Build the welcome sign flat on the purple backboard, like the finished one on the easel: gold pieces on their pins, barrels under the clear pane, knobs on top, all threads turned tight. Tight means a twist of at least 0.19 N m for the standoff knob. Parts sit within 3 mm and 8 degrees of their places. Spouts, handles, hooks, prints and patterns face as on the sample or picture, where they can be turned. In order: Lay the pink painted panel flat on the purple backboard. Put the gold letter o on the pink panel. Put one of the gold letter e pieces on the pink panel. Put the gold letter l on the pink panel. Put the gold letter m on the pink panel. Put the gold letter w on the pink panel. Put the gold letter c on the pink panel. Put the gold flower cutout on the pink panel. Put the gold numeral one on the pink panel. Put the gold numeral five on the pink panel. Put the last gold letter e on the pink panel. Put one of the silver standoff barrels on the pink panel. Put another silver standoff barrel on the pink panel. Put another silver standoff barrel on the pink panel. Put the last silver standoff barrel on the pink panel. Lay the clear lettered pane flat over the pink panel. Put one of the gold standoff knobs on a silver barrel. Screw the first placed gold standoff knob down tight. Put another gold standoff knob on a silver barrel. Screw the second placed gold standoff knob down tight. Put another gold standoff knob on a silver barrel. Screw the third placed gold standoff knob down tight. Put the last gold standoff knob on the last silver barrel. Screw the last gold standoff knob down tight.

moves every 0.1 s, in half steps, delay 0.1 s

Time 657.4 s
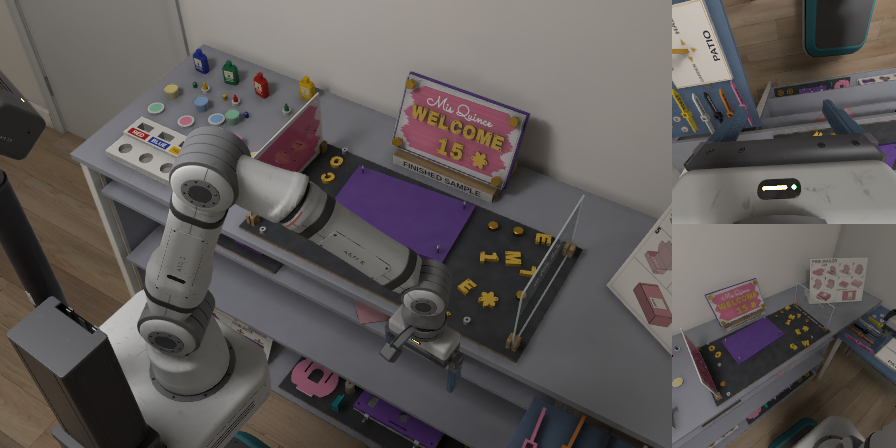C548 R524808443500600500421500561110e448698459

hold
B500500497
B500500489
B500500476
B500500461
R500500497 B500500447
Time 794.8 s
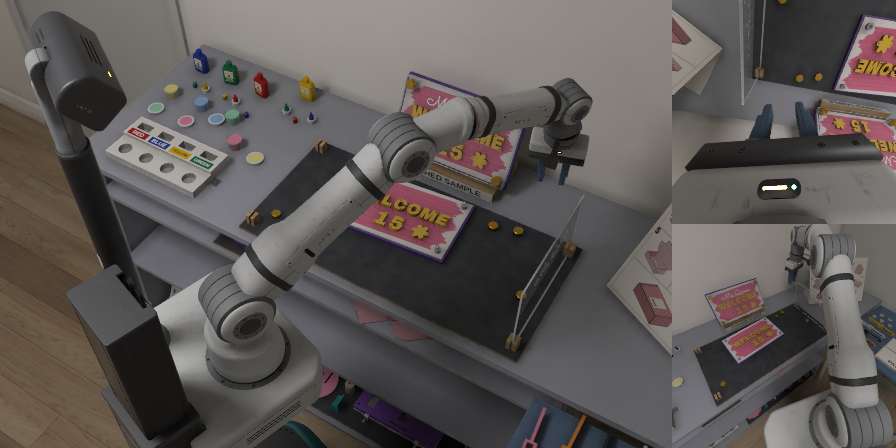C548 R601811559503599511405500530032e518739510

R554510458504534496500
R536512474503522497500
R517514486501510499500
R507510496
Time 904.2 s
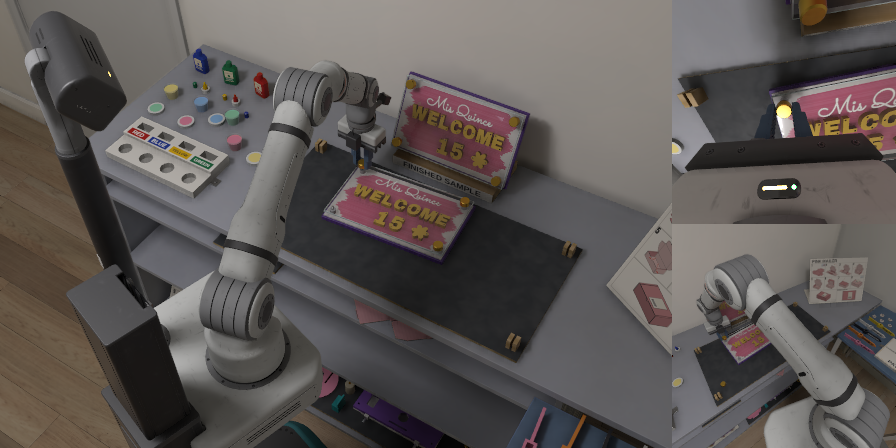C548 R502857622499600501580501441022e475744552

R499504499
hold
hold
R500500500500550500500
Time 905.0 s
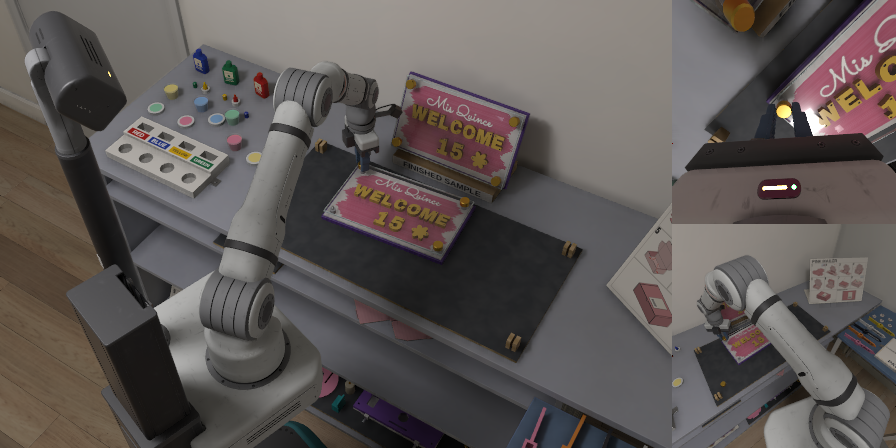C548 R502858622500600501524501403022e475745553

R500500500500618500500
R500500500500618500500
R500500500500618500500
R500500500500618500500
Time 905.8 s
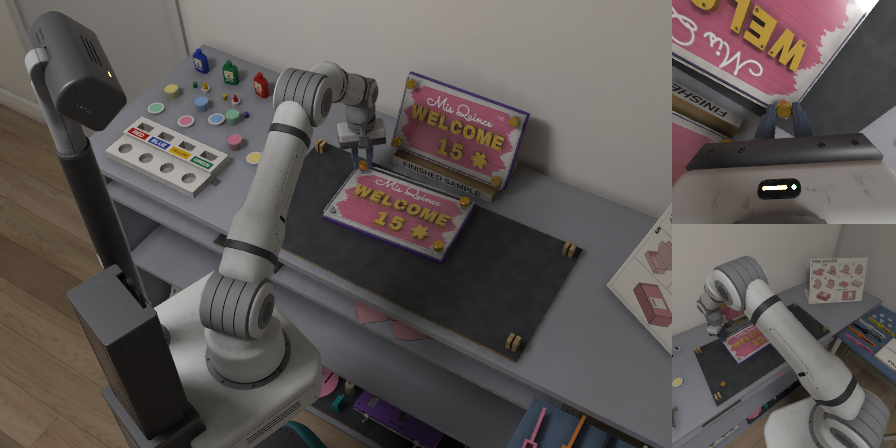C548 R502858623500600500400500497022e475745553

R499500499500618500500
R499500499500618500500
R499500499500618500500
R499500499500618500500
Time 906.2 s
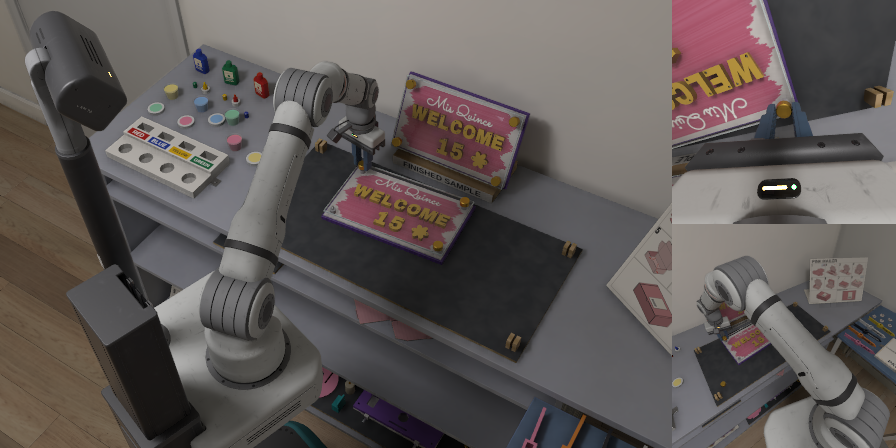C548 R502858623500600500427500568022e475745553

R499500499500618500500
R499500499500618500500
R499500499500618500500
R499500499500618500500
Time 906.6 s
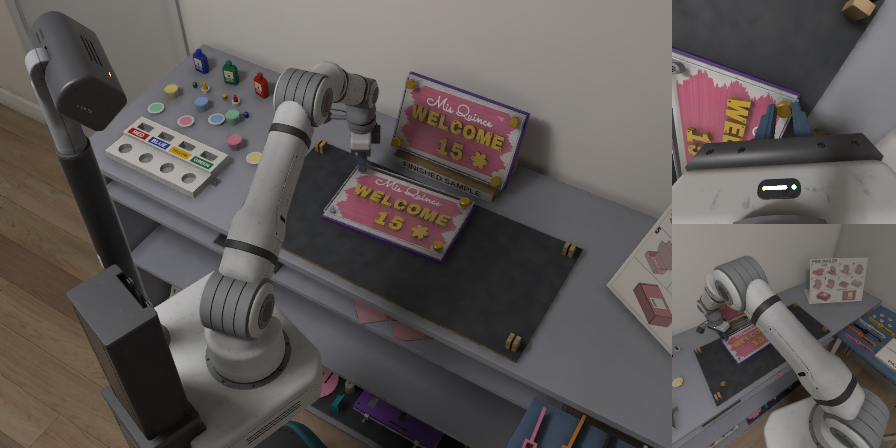C548 R502858622500600500518500598022e475745553

R499500499500618500500
R500500500500618500500
R500500500500620500500
R500500500500620500500
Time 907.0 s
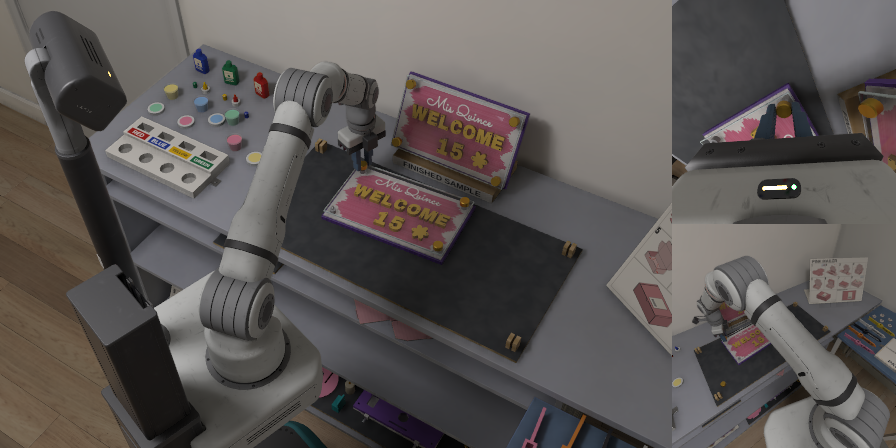C548 R502858622500600500582500557022e475745553

R500500500500610500500
R500500500500568500500
R500500500500524500500
hold
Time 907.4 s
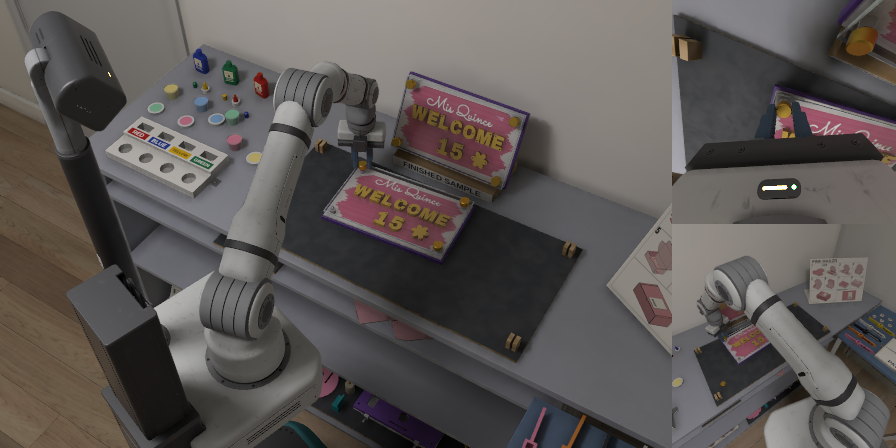C548 R502858622500600500599500485022e475745553

hold
R500502500500450500510
R500502500500402500508
R500504500500384500500
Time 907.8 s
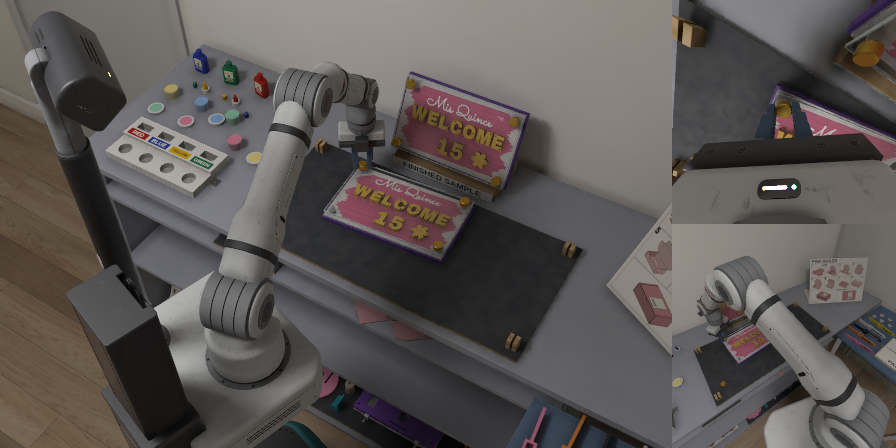C548 R502858622500600500600500510022e475745553

R500504500500380500500
R500500500500382500500
R500498500500382500500
R500498500500382500500
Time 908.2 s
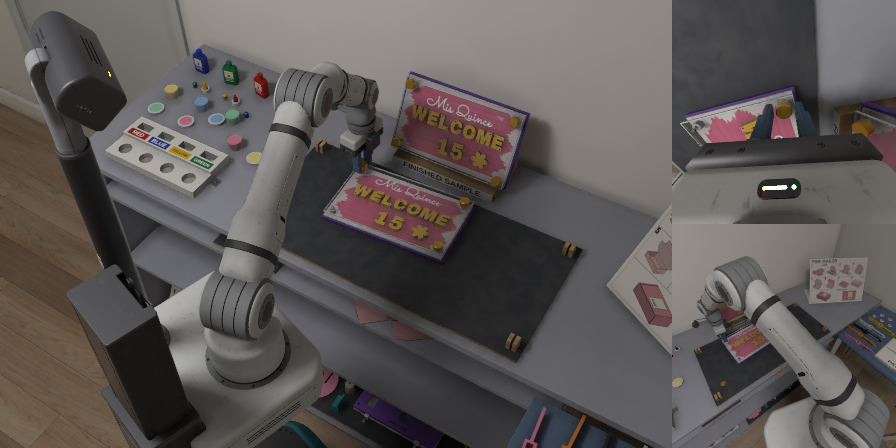C548 R502858622500600500555500583030e475745553

R500498500500382500500
R500498500500382500500
R500500500500382500500
R500500500500382500500
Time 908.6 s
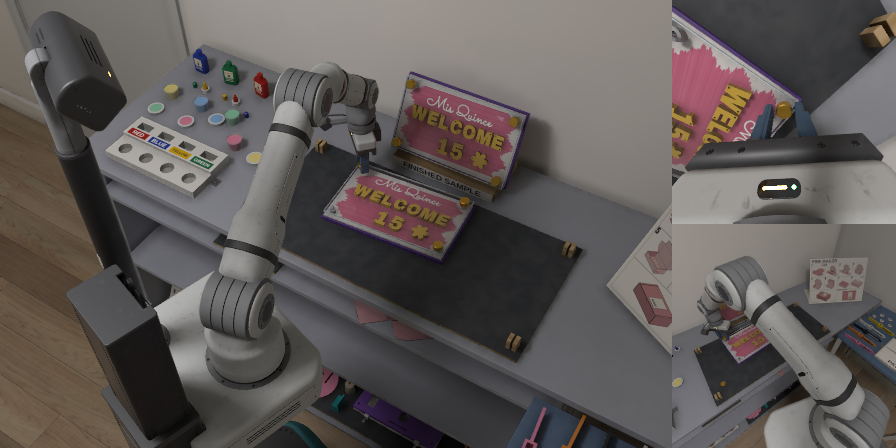C548 R502858622500600501469499595030e475745553

R499500499500382500500
R499500499500382500500
R500500500500382500500
R500500500500382500500
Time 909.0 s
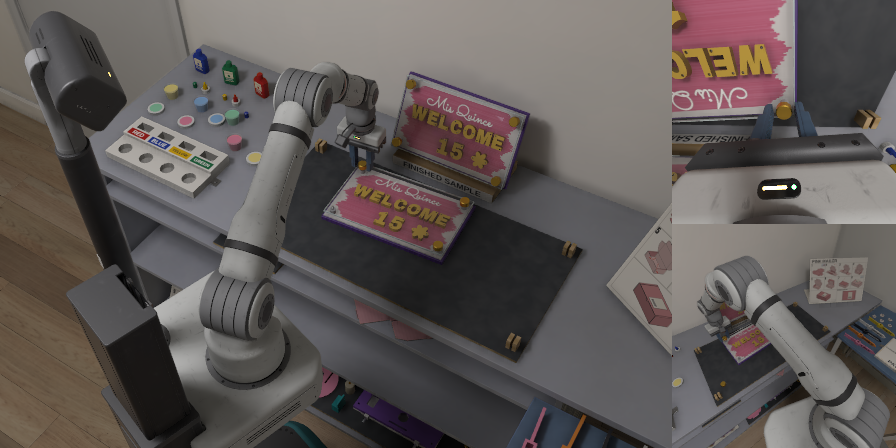C548 R502858622500600501411499546030e475745553

R500498500500382500500
R500498500500382500500
R500500500500382500500
R500500500500382500500
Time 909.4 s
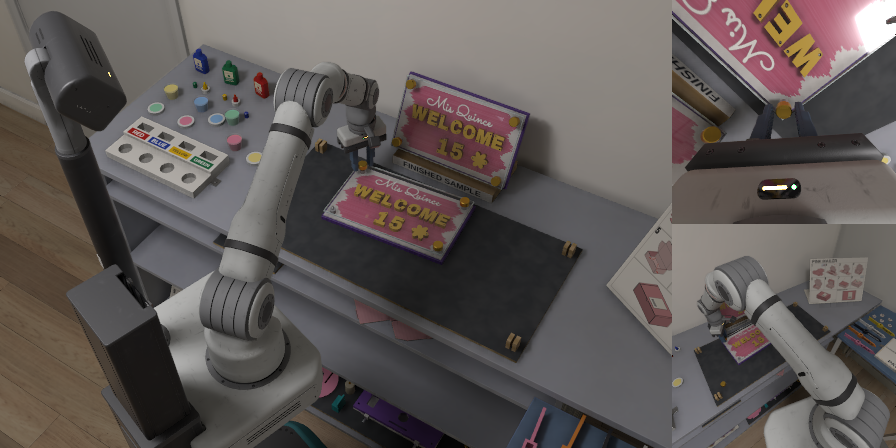C548 R502858622499600501414500450030e475745553

R500500500500382500500
R500500500501382499500
R500500500501382499500
R499498499500382500500
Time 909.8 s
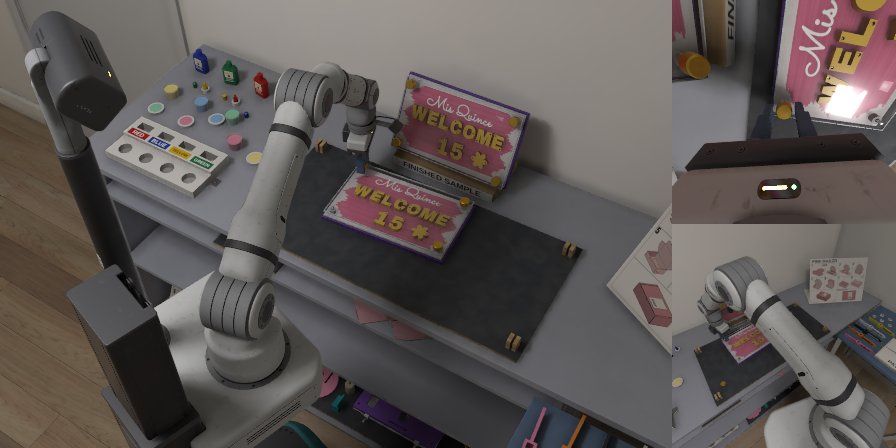C548 R502858622500600501485501401030e475745553

R500498500500382500500
R500500500500382500500
R500500500500390500470
R500500500500426500500
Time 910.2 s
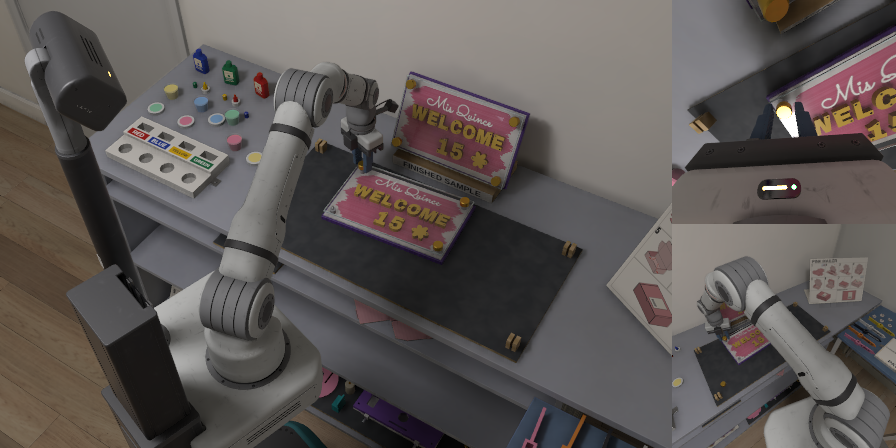C548 R502858622500600500567501426030e475745553

R500498500500476500500
R499500499500540500500
R499500499500592500500
R499500499500616500500
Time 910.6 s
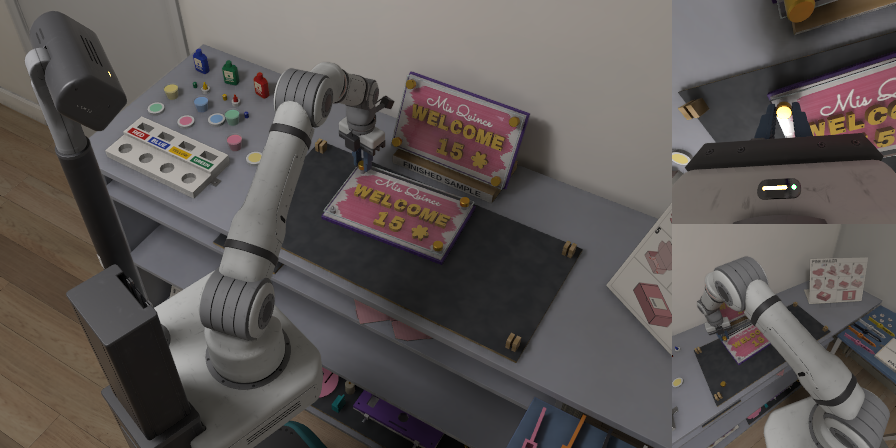C548 R502858622500600500566501425022e475745553

R499500499500620500500
R499500499500618500500
R499500499500618500500
R500500500500620500500
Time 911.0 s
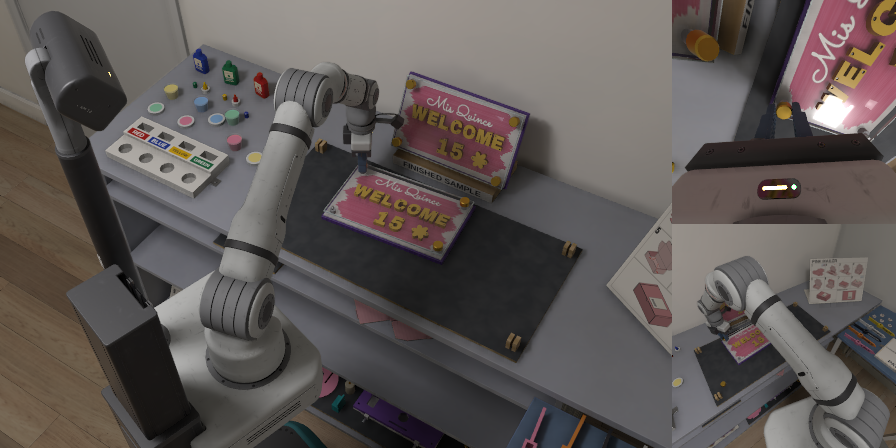C548 R502858622500600501483501401022e475745553

R500500500500620500500
R500500500500620500500
R500500500500618500500
R500500500499618501500
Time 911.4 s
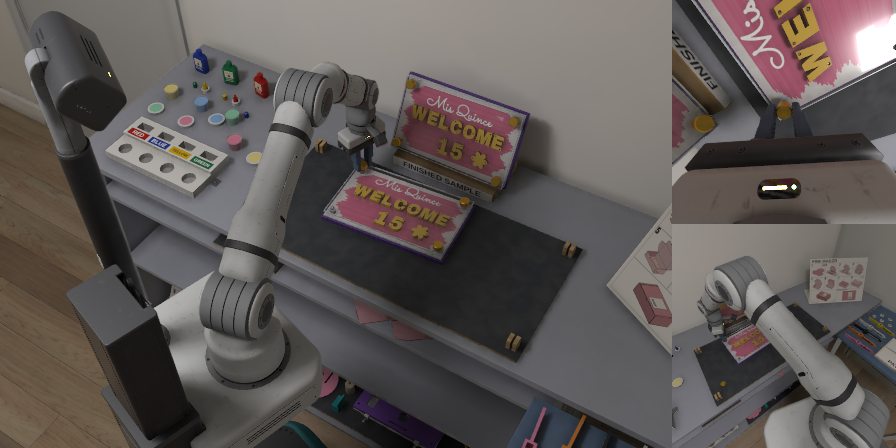C548 R502858622500600501412500452022e475745553

R500500500499620501500
R500500500500620500500
R500500500500618500500
R500500500500618500500
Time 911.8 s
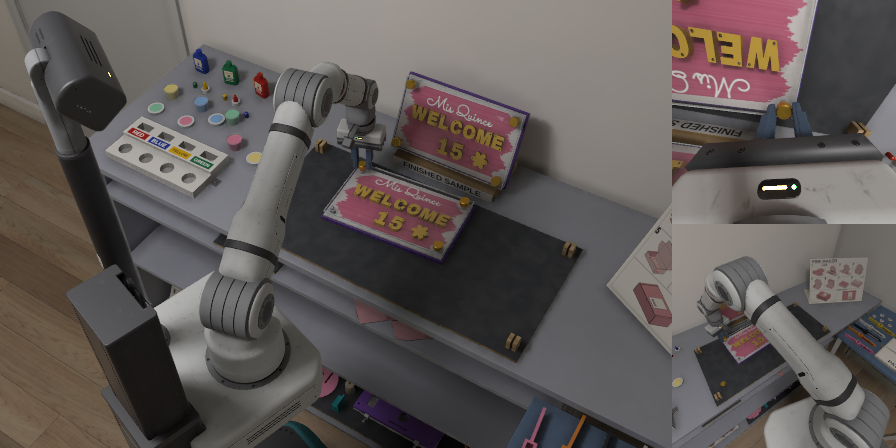C548 R502858622500600500408500539022e475745553

R500500500500620500500
R500500500500620500500
R500500500500618500500
R500500500500618500500
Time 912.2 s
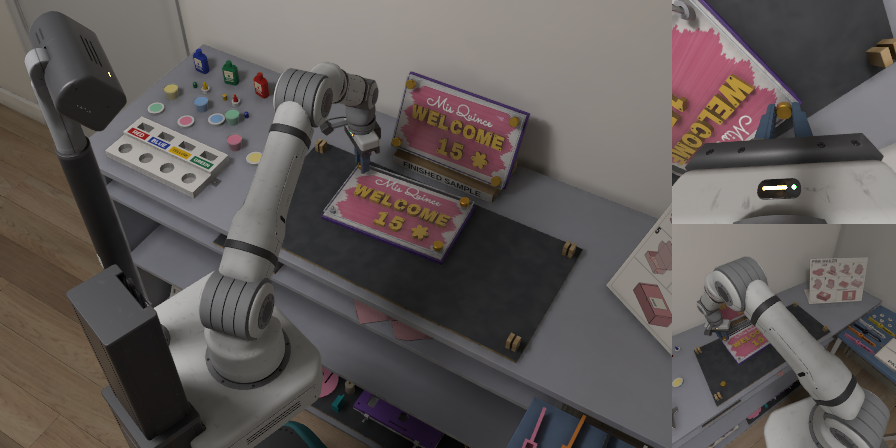C548 R502858622500600500473500596022e475745553

R500500500500620500500
R500500500500620500500
R500500500500618500500
R500500500500618500500
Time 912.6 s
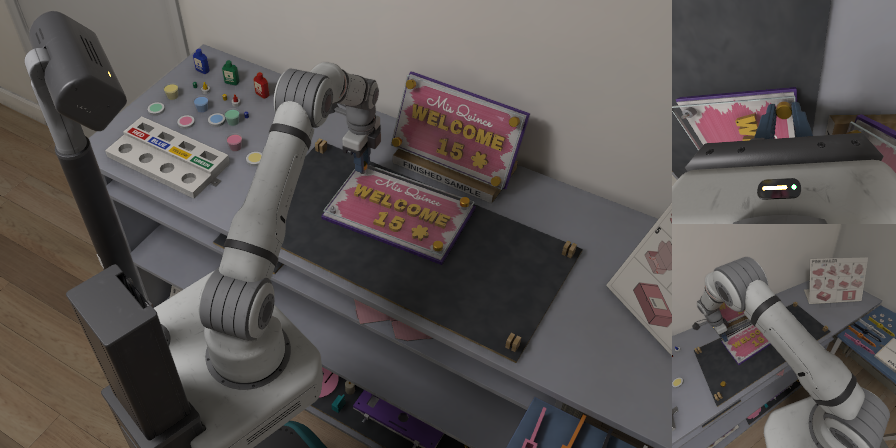C548 R502859622500600500549500587022e475745553

R500500500500620500500
R500500500500620500500
R500500500500610500500
R499500499500568500500
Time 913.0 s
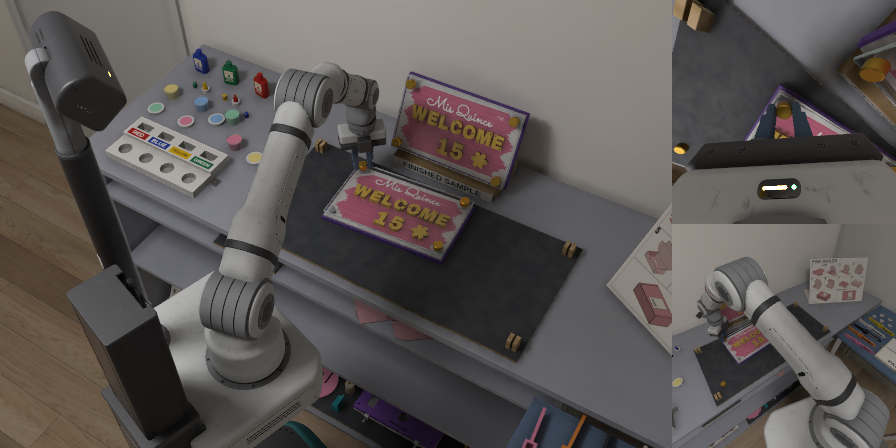C548 R502859623499600500600501505022e475745553

R499500499500524500500
hold
hold
R500498500500450500510
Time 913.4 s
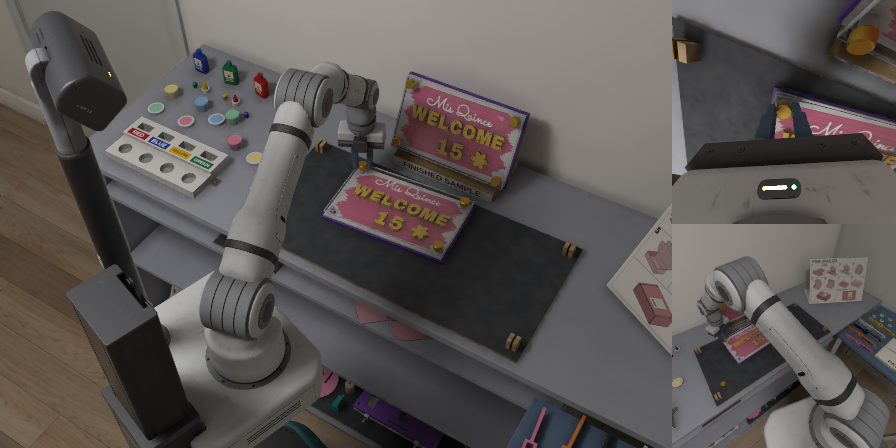C548 R502859623499600501599501485022e475745553

R500498500500400500508
R500500500500384500500
R499500499500384500500
R499500499500382500500
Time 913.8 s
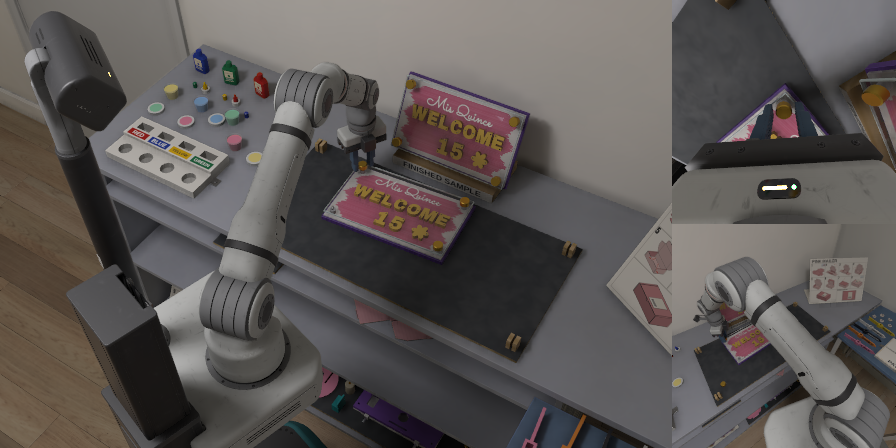C548 R502859623499600500586500552030e475745553

R500498500500382500500
R500498500500382500500
R500500500500382500500
R500500500500382500500
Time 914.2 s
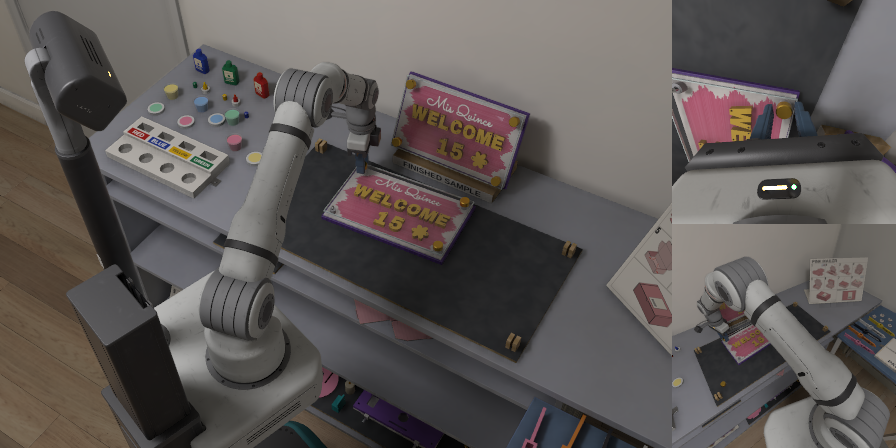C548 R502858622500600500513500599030e475745553

R500500500500382500500
R500500500500382500500
R500498500500382500500
R500498500500382500500
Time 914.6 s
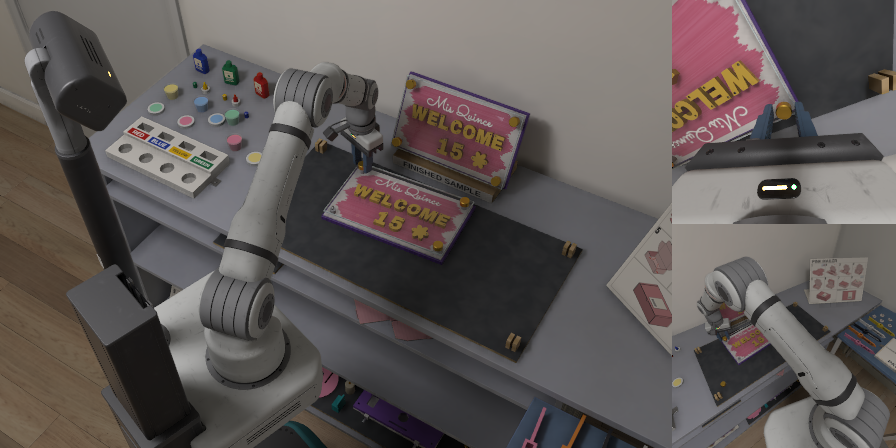C548 R502859622500600500431500573030e475745553

R500500500500382500500
R500500500500382500500
R500500500500382500500
R500498500500382500500
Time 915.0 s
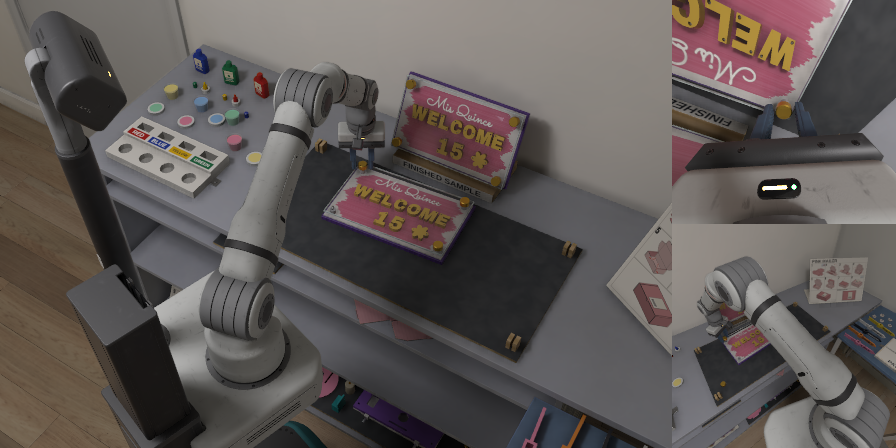C548 R502859623500600501400500492030e475745553

R500500500500382500500
R500500500500382500500
R500500497500382500500
R500498497500382500500
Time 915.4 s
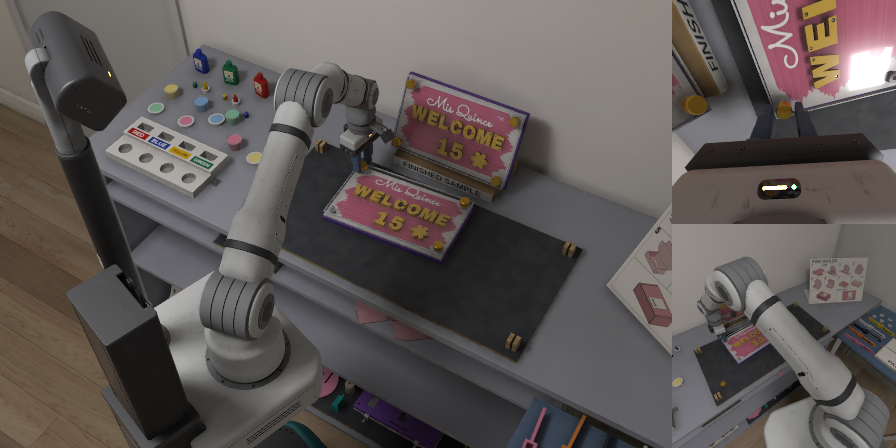C548 R502859623500600501444500417030e475745553

R500498500500382500500
R499500501500382500500
R500500500500382500500
R500500500500382500500
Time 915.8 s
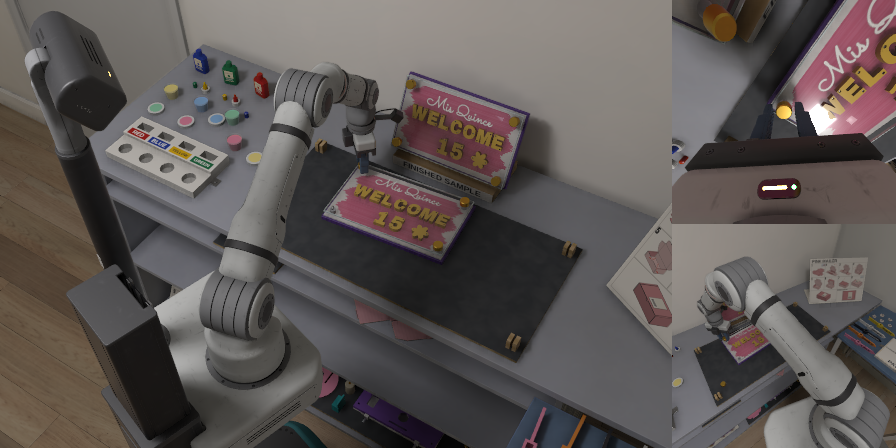C548 R502859622500600500529500404030e475745553

R500498500500390500470
R500500500500428500500
R500500500500476500500
R500500500500540500500
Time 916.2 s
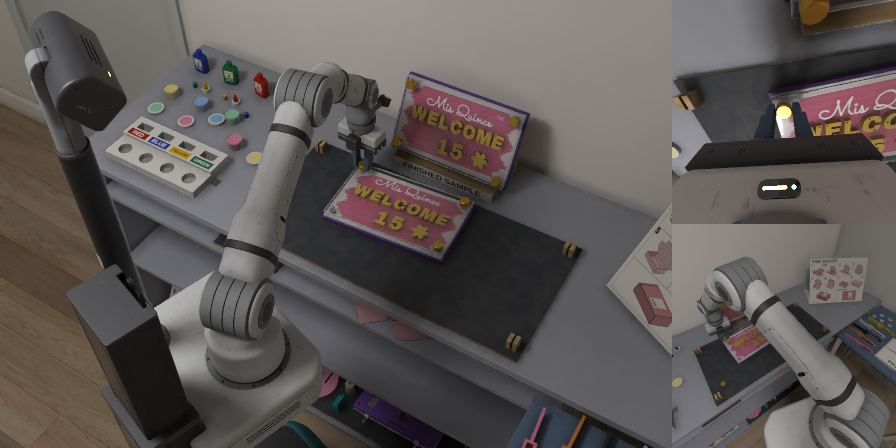C548 R502858622500600500581500441023e475745553

R500500500500594500500
R500500500500616500500
R500500500500618500500
R500500500500618500500
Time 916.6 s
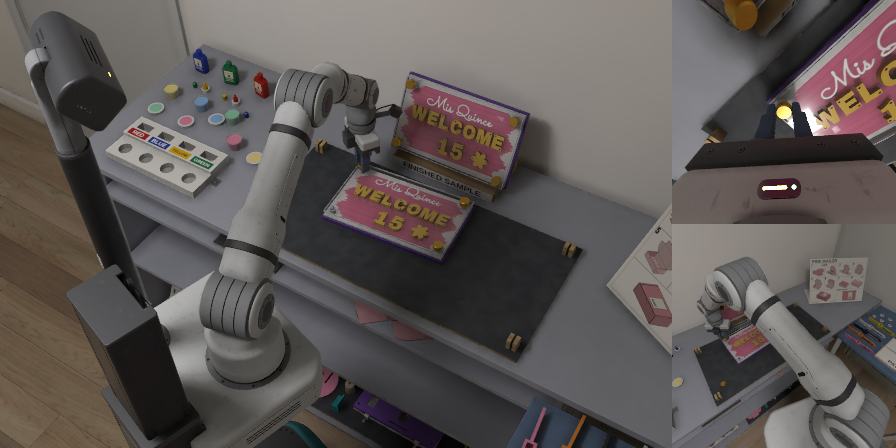C548 R502858622499600500527500404022e475745553

R500500500500620500500
R500500500500620500500
R500500500500618500500
R500500500500618500500
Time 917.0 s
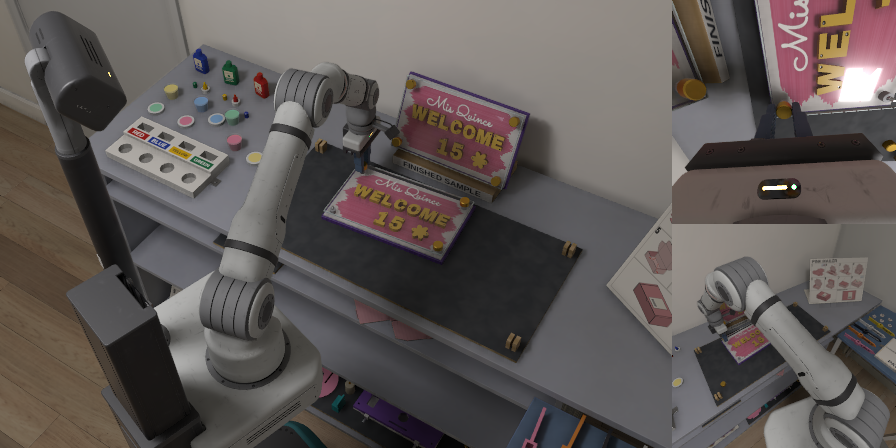C548 R502859622499600500441500419022e475745553

R500500500500620500500
R500500500500620500500
R500500500500618500500
R500500500500618500500
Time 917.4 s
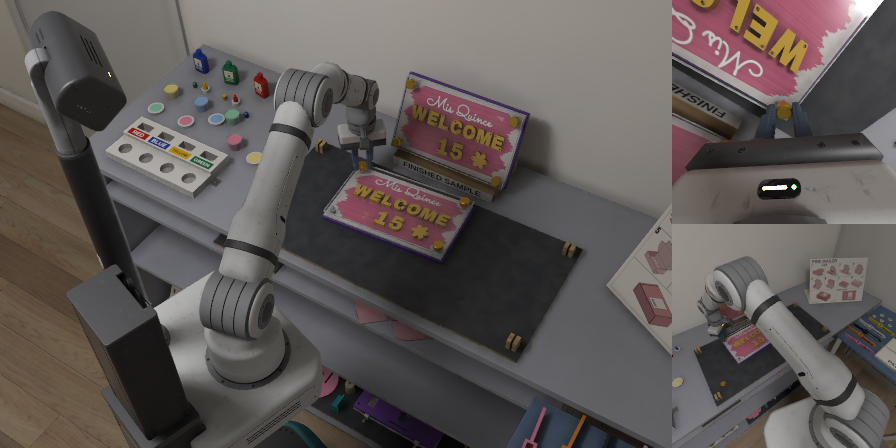C548 R502859622499600501401500485022e475745553

R500500500500620500500
R500500500500620500500
R500500500500618500500
R500500500500618500500
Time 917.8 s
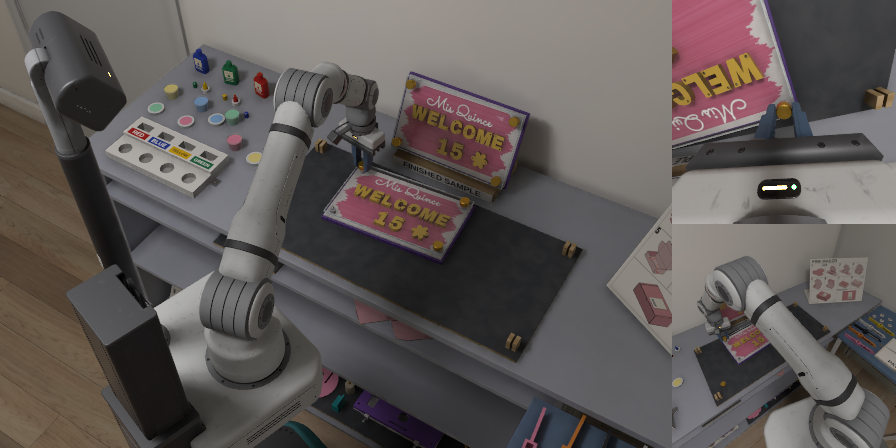C548 R502859622500600501427499568022e475745553

R500500500499618501500
R500500500499620501500
R500500500500620500500
R500500500500618500500
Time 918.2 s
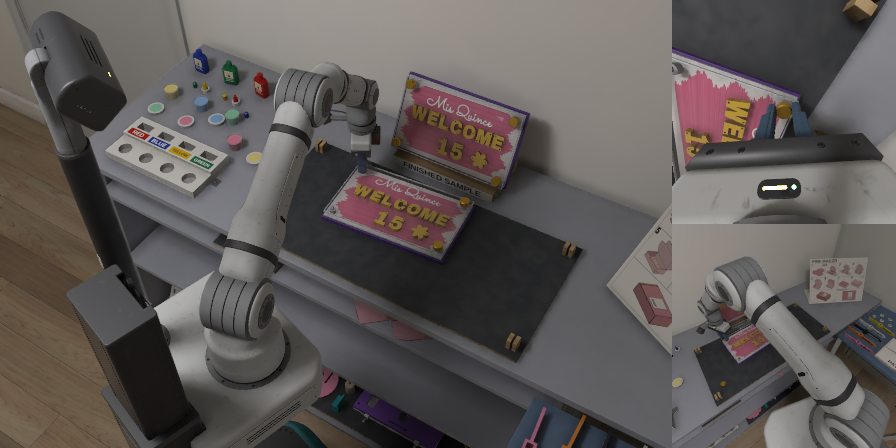C548 R502859622499600501518499598022e475745553

R500500500500618500500
R500500500500620500500
R500500500500620500500
R500500500500618500500
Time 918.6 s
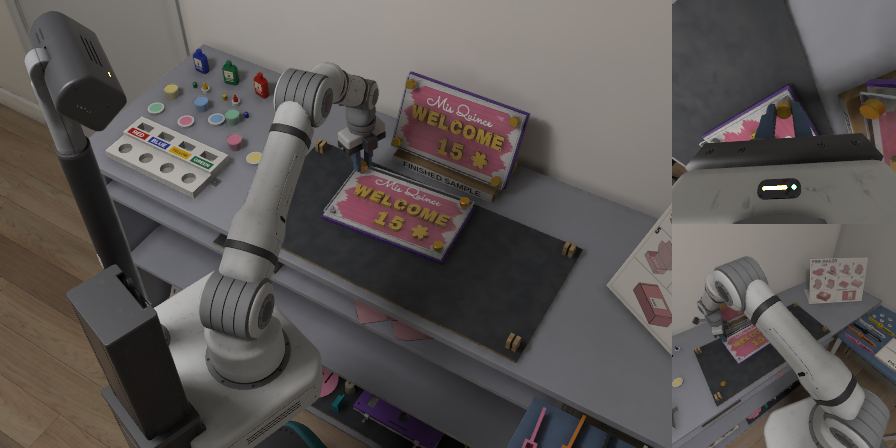C548 R502859622500600501588500547022e475745553

R500500500500610500500
R500500500500570500500
hold
hold
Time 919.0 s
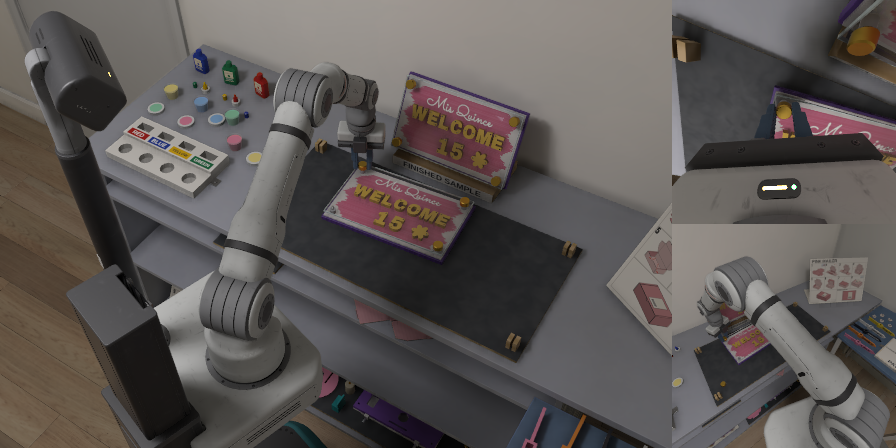C548 R502859622500600501599500485022e475745553

hold
R500500500500450500510
R500500500500402500508
R500500500500384500500
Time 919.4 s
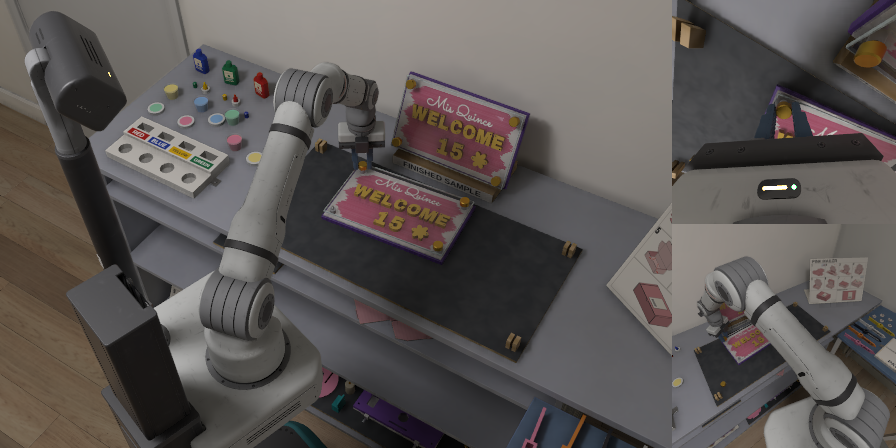C548 R502859623500600501599500510023e475745553

R499500499500382500500
R499500499500382500500
R500498500500382500500
R500498500500382500500
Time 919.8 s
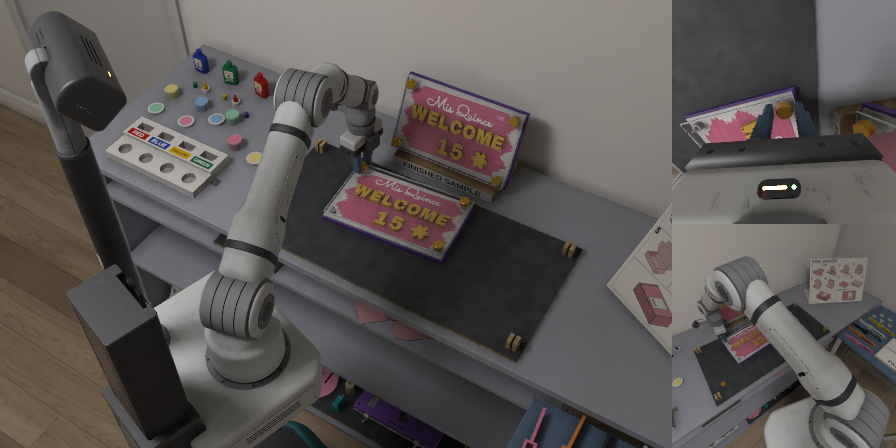C548 R502859622500600501555499583030e475745553

R500500500500382500500
R500500500500382500500
R500500500500382500500
R501500499500382500500
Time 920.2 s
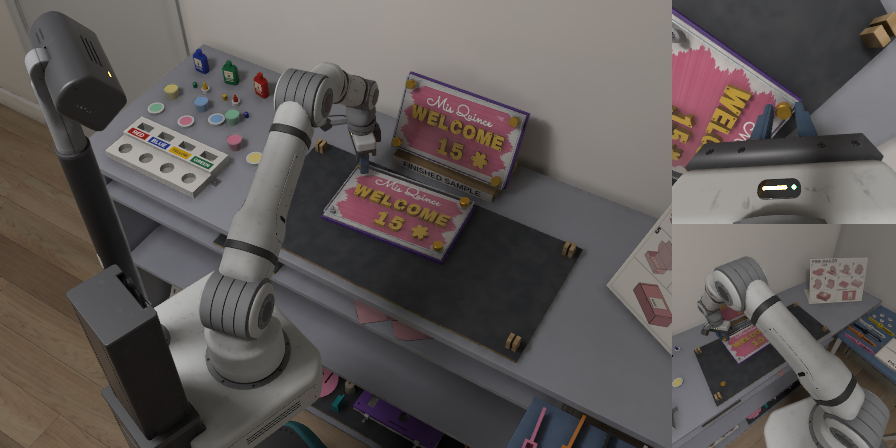C548 R502859623499600501470499595030e475745553

R501500499499382499500
R500498500499382499500
R499498501500382500500
R500500500500382500500
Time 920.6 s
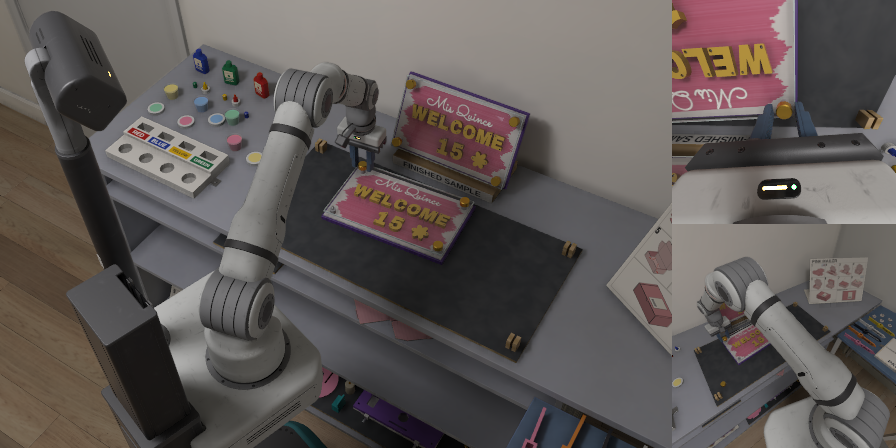C548 R502859623500600500407500536030e475745553

R499500499500382500500
R499500499500382500500
R500498500500382500500
R500498500500382500500
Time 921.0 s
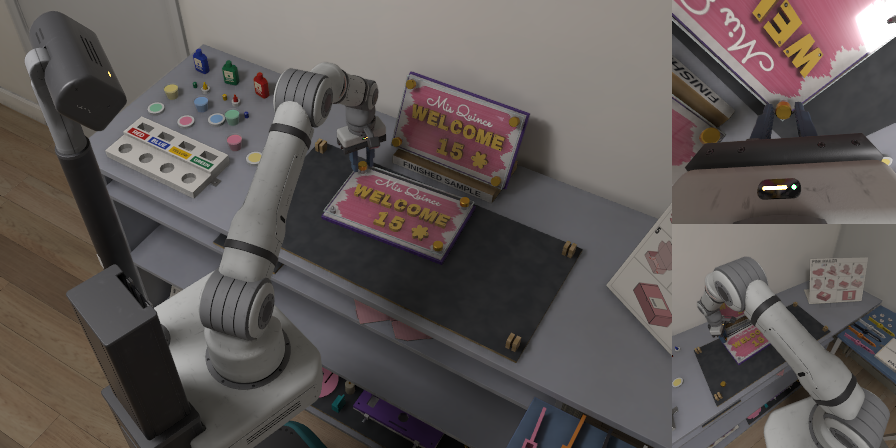C548 R502859622500600500413500450030e475745553

R500500500500382500500
R500500500500382500500
R500500500500382500500
R500500500500382500500
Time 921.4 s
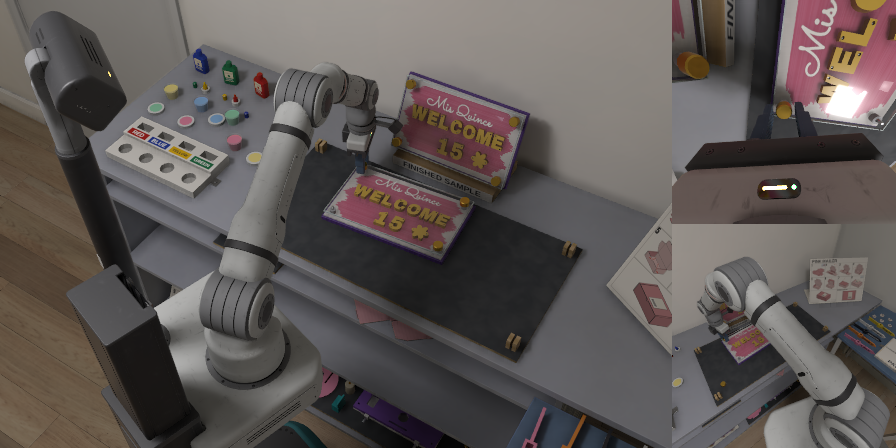C548 R502859622500600500474500404030e475745553

R500500500500382500500
R500498500500382500500
R500498500500388500470
R499500499500426500500
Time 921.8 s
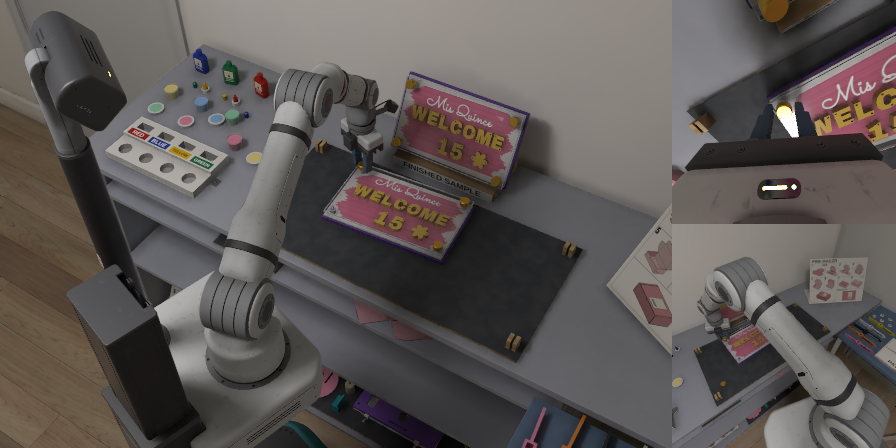C548 R502859623500600500567500426030e475745553

R499500499500476500500
R500500500500540500500
R500500500500592500500
R500500500500616500500
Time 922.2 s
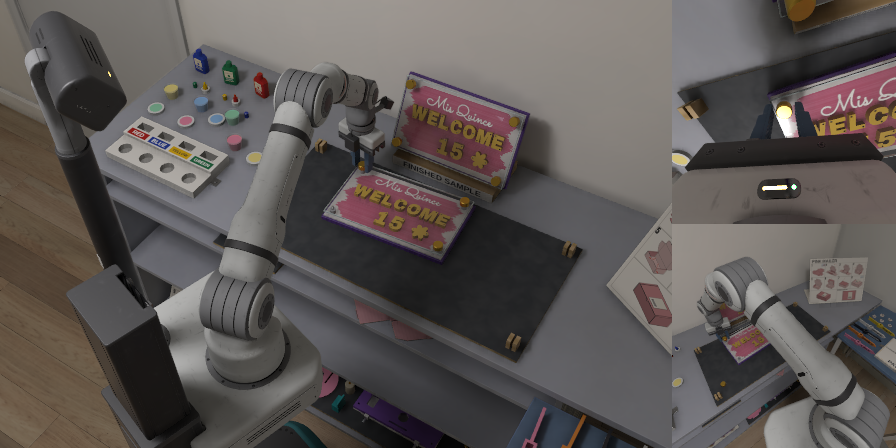C548 R502859622500600500566500425027e475745553

R500498500500618500500
R500498500500618500500
R500498500500620500500
R500498500500620500500
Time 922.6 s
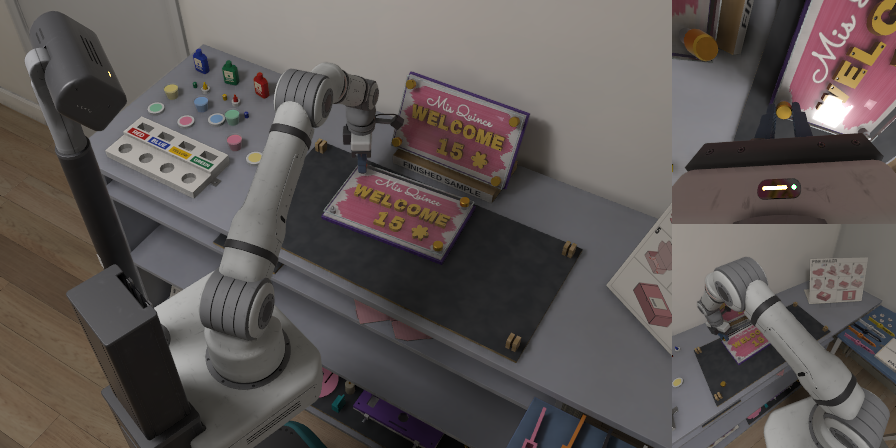C548 R502859622500600500483500401022e475745553

R500498500500618500500
R500498500500618500500
R500498500500620500500
R500498500500620500500
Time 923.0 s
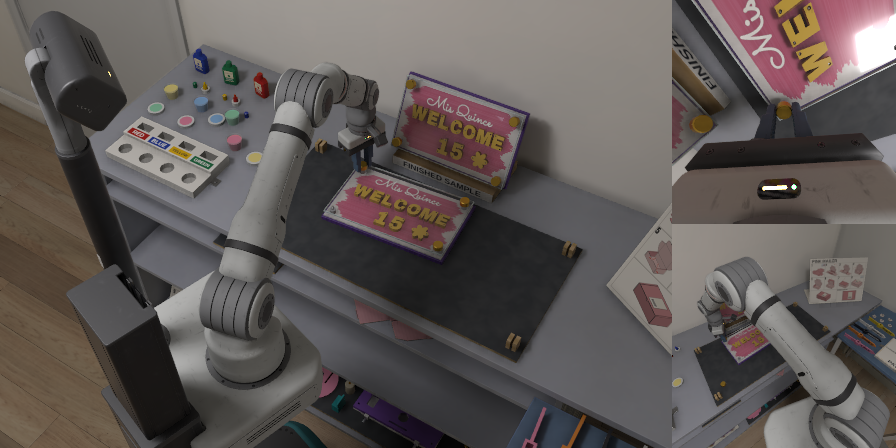C548 R502859622499600500412500452022e475745553

R500498500500618500500
R500498500500618500500
R500498500500620500500
R500498500499620499500
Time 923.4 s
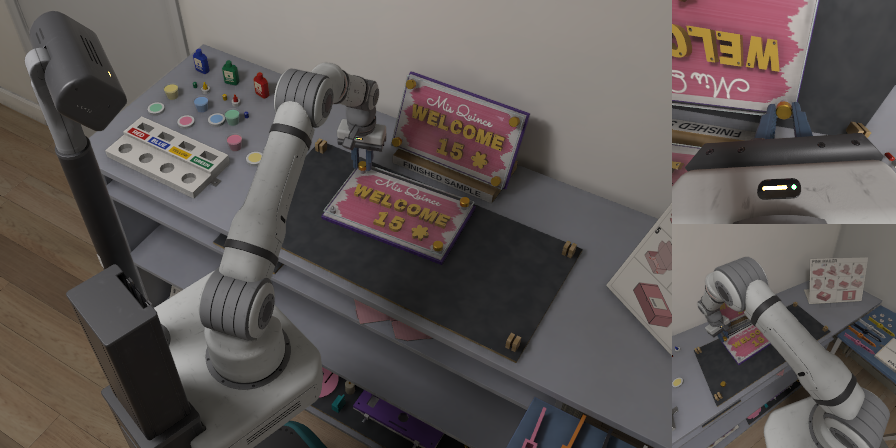C548 R502859623499600501404499528022e475745553

R500498500499618499500
R500498500500618500500
R500498500500618500500
R500498500500620500500
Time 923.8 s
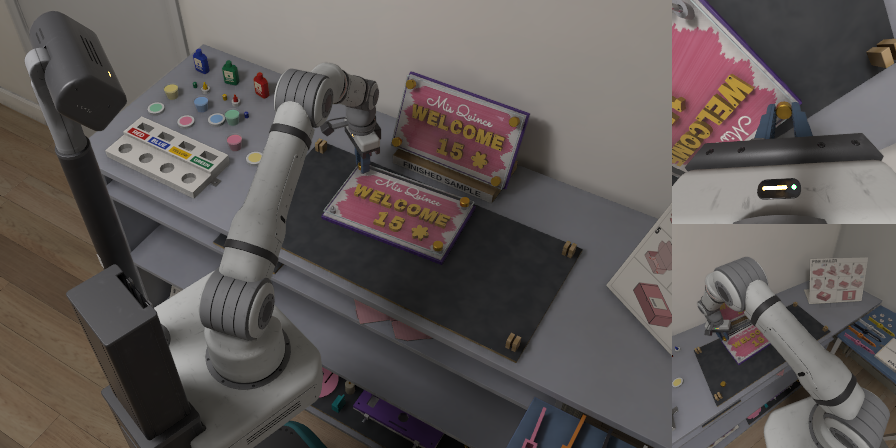C548 R502859622500600501473499596022e475745553

R500498500500620500500
R500498500500618500500
R500498500500618500500
R500498500500620500500
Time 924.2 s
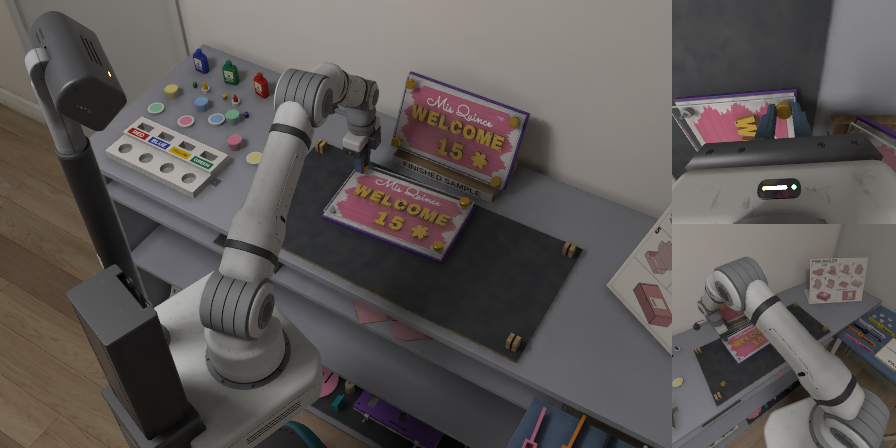C548 R502859622500600501558500581022e475745553

R500498500500620500500
R500498500500618500500
R500498500500610500500
R500498500500570500500
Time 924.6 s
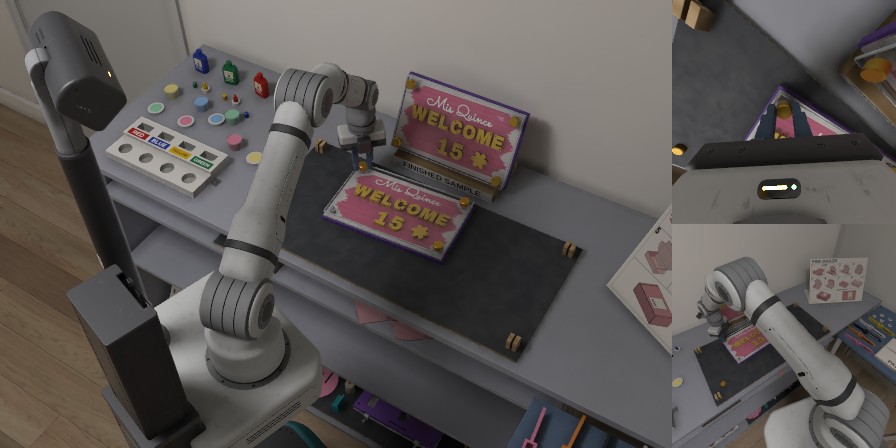C548 R502859622500600501600500506022e475745553

hold
R500498500500504500500
hold
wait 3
R500498500500450500510
